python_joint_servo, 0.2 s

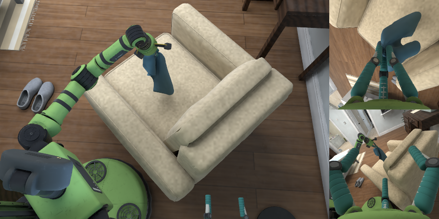R joints 45 56 36 108 -70 92 -15, 390 -345 1056, 68 73 -7, 73 -66 15, 102. L joints 79 25 -39 63 -136 101 -7, 679 264 793, 42 4 -91, -38 -90 -22, 10. Torso joints 434. Camera 257 -273 1782, 25 28 -93, 75 -66 0
right.servo_j([0.777, 0.978, 0.630, 1.892, -1.221, 1.611, -0.256])
right.gripper.move(0.102)
left.servo_j([1.382, 0.436, -0.688, 1.091, -2.382, 1.757, -0.129])
left.gripper.move(0.010)
torso.move(0.434)

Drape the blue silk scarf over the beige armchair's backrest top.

right.servo_j([0.777, 0.977, 0.632, 1.892, -1.220, 1.612, -0.256])
left.servo_j([1.465, 0.364, -0.708, 1.038, -2.374, 1.774, -0.153])
left.gripper.move(0.005)
